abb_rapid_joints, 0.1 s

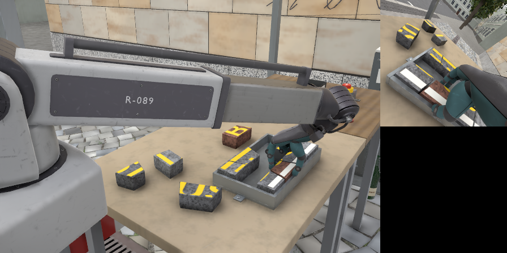R joints 35 78 216 33 -96 -120, 609 -274 55, 1 0 -100, 12 99 0, 48, tips 16 14 122, 24 77 123, 7 77 123, -8 28 64, -17 31 57. Torso joints 705. Base. Camera -190 -474 533, 78 48 -41, 52 -86 -2
MoveAbsJ [34.6,77.5,215.7,32.6,-95.5,-119.8], vmax, fine, tool0;
g_MoveTo 47.7;
Set_thumb [15.5,14.2,122.5];
Set_index [24.4,76.7,123.0];
Set_middle [6.6,77.1,123.2];
Set_ring [-8.1,28.4,64.3];
Set_little [-17.3,31.3,56.7];
Set_torso [705.4];
Set_base [0.0,0.0,0.0];

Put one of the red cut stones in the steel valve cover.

MoveAbsJ [34.6,78.0,214.3,32.6,-95.9,-119.6], vmax, fine, tool0;
g_MoveTo 47.3;
Set_thumb [15.6,14.8,122.1];
Set_index [24.3,77.0,123.0];
Set_middle [6.6,77.3,122.9];
Set_ring [-9.1,28.4,64.3];
Set_little [-16.5,31.0,58.2];
